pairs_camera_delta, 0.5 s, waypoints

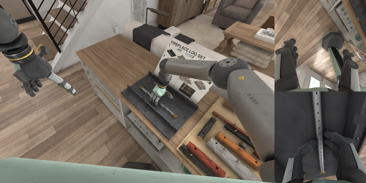R 140 60 844, -8 66 75, -73 47 -50, 20, tips 0 -18 143, 23 19 146, 0 19 147, -23 19 147. L -315 -6 445, 0 61 80, 100 7 -5, 126, tips 0 76 145, 23 -74 147, 0 -74 147, -23 -74 147. Base. Camera 733, 0 -60 -80

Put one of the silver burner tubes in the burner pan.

R: position x=+1 y=-9 z=-12 rotation rx=-0.1 ry=+0.4 rz=+0.3 grip=+6 thumb thumb_x=+0 thumb_y=-5 thumb_z=+1 index index_x=+0 index_y=+1 index_z=+0 middle middle_x=+0 middle_y=+1 middle_z=+0 ring ring_x=+0 ring_y=+1 ring_z=+0 | L: position x=+0 y=+0 z=+0
